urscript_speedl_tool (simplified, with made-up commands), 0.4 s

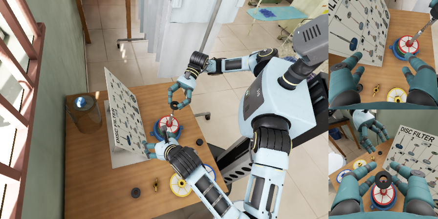R 127 581 446, -42 50 -75, -87 0 49, 27, tips 19 -21 131, 19 22 131, -19 25 132, -19 -25 132. L 59 627 279, -28 76 59, 90 0 43, 89, tips 19 53 131, 19 -53 131, -19 -53 131, -19 53 131. Base. Camera 848, 11 81 57, 99 -13 0

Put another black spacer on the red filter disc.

right: speedl(in_tool([-0.159, -0.002, 0.091, 0.00, 0.00, 0.00]), a=5)
right: rq_move(192)
right: set_thumb([0.000, 0.000, 0.000])
right: set_index([0.000, 0.000, 0.000])
right: set_middle([0.000, -0.005, -0.004])
right: set_ring([0.000, 0.005, -0.003])
left: speedl(in_tool([0.000, 0.000, 0.000, 0.00, 0.00, 0.00]), a=5)
left: rq_move(50)
left: set_thumb([0.000, 0.000, 0.000])
left: set_index([0.000, 0.000, 0.000])
left: set_middle([0.000, 0.000, 0.000])
left: set_ring([0.000, 0.000, 0.000])
set_base([0.000, 0.000, 0.000])
